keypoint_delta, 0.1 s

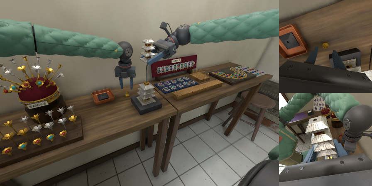R 33 178 536, -82 42 -39, -43 0 90, 53. L -75 367 615, 0 100 -1, 100 -1 -7, 46. Camera 1238, 0 56 83, 100 0 0

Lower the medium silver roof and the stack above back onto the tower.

R500505499495500508503500491 L501509501499500501499499501
